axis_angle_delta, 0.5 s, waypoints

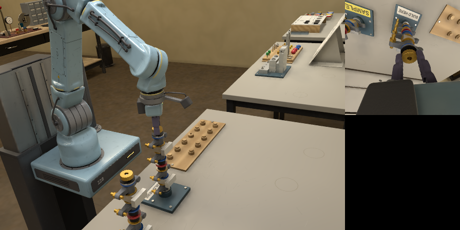R 456 -51 249, 0 0 -100, -49 87 0, 27. Base. Camera 911 -698 666, -47 77 -43, 87 49 -9

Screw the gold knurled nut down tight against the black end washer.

position: -0.7 -0.2 0.0; rotation: 0.00 0.00 -1.00 31.9; gripper: 1.7
base: 0.0 -0.1 0.0
